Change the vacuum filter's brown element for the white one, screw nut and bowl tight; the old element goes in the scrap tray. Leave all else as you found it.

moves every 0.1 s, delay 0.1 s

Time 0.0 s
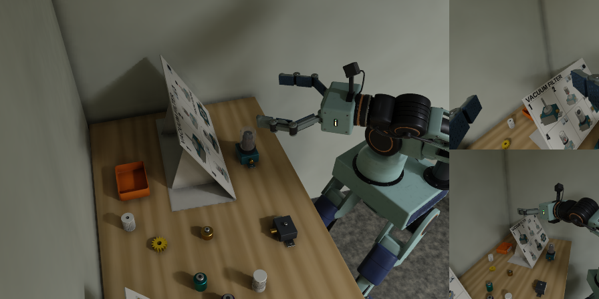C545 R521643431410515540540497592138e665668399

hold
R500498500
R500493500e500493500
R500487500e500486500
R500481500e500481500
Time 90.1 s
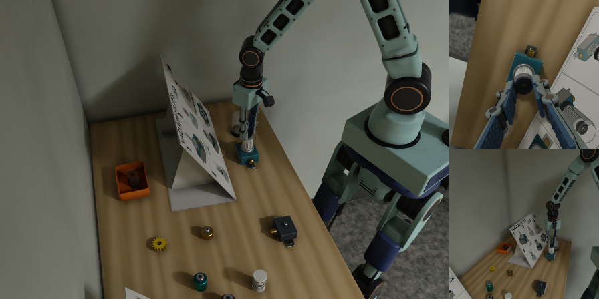C545 R518724497500600500428500431027e570585483

R502501500500552500500
R502501500500552500500
R502501500500552500500
R502501499500552500500
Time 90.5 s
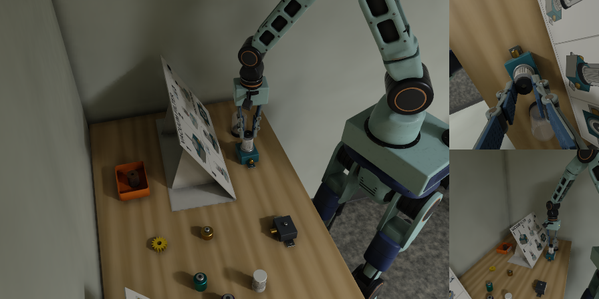C545 R518724497500600500400500502027e569585477

R502501499500552500500
R501501500500552499500e495502488
R501501500500552499500
R501501500501551500500
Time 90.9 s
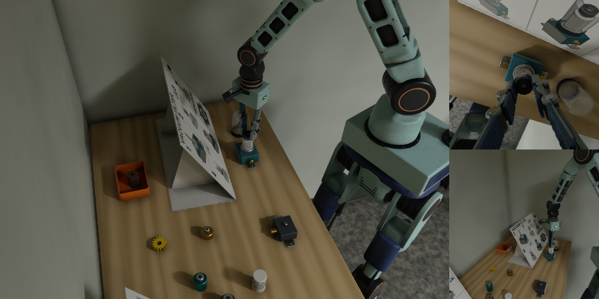C545 R518724497500600500431500572027e567585471

R501501500501552500500
R501501500501550500500
R500501500501543499500
R500501501501533499500e496503491
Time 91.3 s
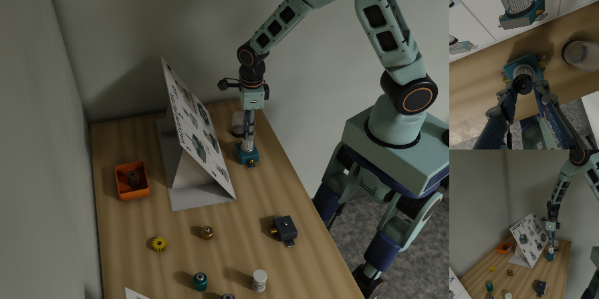C545 R518724496500600500499500600027e565587464

R500501501501518500500
R500501501500506500500
R500501501500501500500
hold
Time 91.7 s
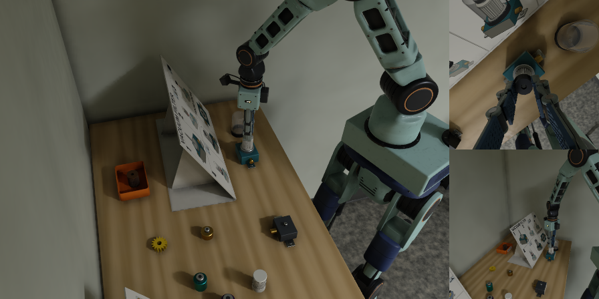C545 R518724496500600500523500597027e564587462

R500501501500499500514
R500501501500499500512
hold
hold
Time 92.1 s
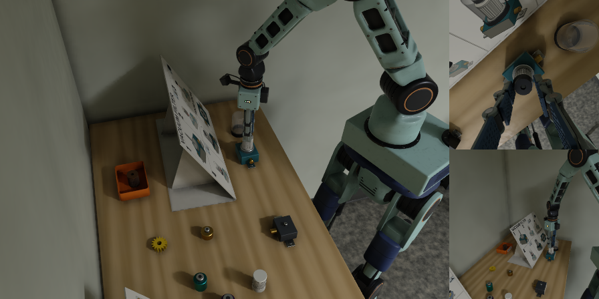C545 R518725497500600500523500597040e564587462

R500500500500498500500
R500500500500487500500
R500500500500473500500
R500500500500461500500
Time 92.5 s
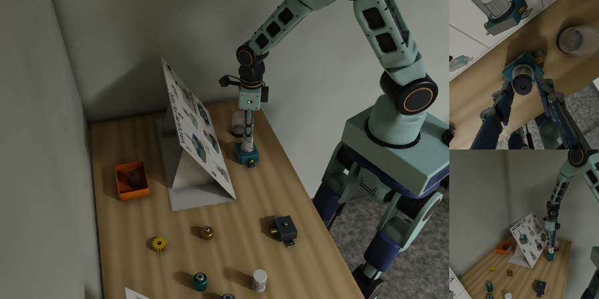C545 R518725497500600500510500600039e564587463

R500500500500452500500
R500499500500449500500
R500500500499448500500
R500500500499448500500
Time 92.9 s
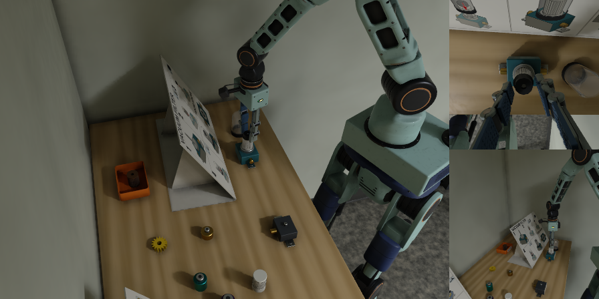C545 R518725497500600500442500582039e566586468

R500500500500448500500
R500500500500448500500
R500500500499448500500
R500500500499449499500e504499518
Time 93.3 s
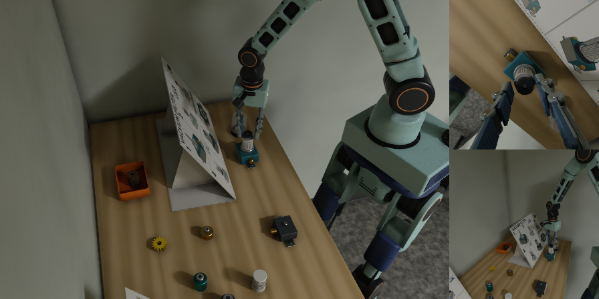C545 R518725497500600500401500516039e567585474

R500500500500449500500
R500500500500448500500
R500500499500448500500
R500500500500448500500
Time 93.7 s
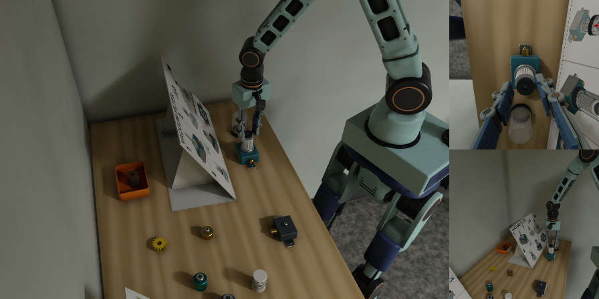C545 R519725497500600500418500442039e569585481

R500500500499448499500
R500500500499448499500
R500500500500449500500
R501500500500448500500e505502516
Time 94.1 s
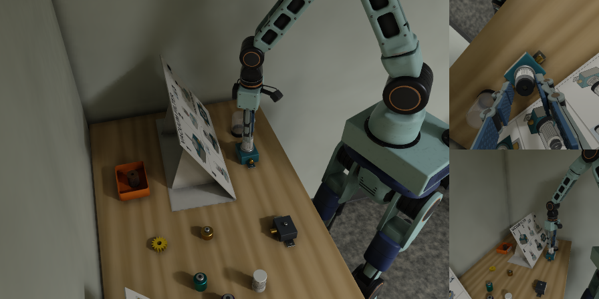C545 R518725497501600500483500401039e571585486

R501500500500448500500
R500500500499449500500
R499500500499449500500
R499500500500448500500
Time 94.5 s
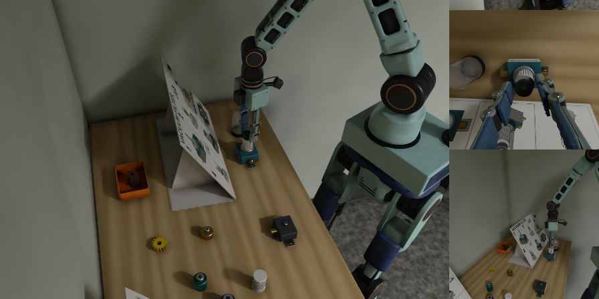C545 R519725497500600500557500418039e573586493

R500501500500448500500
R501500500500448500500e505505519
R500500500500449500500
R500500500500449500500
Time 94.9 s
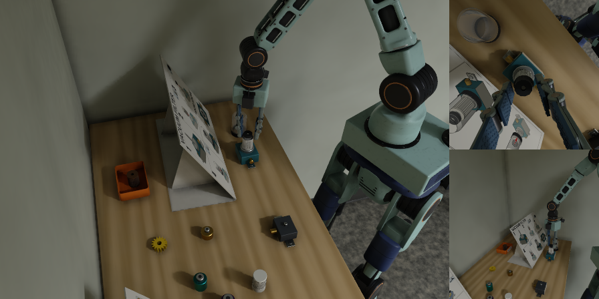C545 R519725497500600500599500483039e575588500

R500500500500448500500
R500500500500448500500
R500500500500449500500
R500501500500448500500e506511522
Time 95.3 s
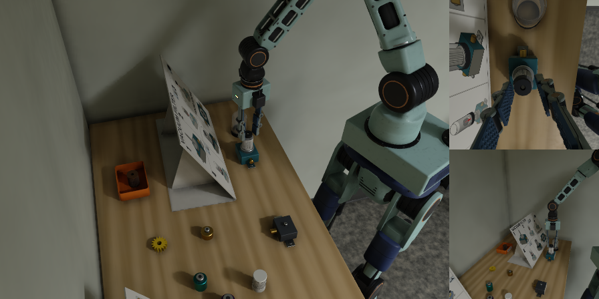C545 R519725497500600500582500557039e577590507

R500501500500448500500
R500500500499448500500
R500500500500450500500
R500500500500458500500
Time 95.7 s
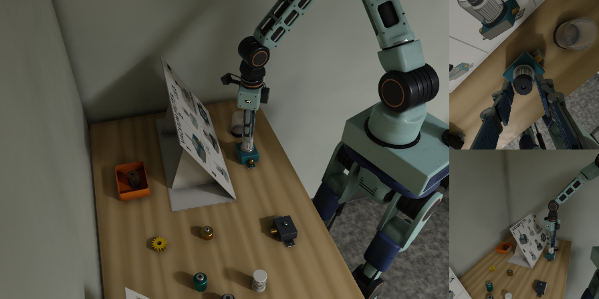C545 R519725497500600500518500598039e580595517

R500500500500467500500
R500500500500481500500
hold
hold
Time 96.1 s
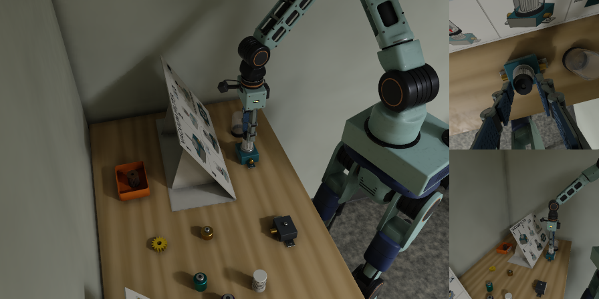C545 R519725497500600500477500597039e581599522

hold
R500500500500500500461
hold
hold
hold
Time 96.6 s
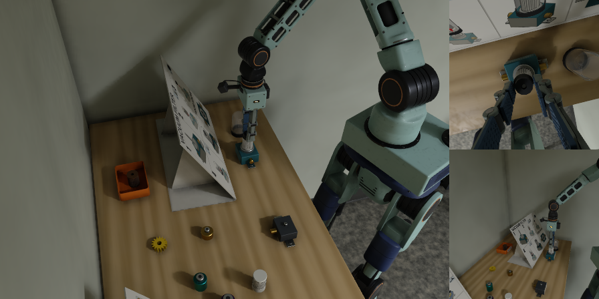C545 R519725497500600500477500597028e581599522

hold
hold
R500500500500502500500
R500500500500513500500
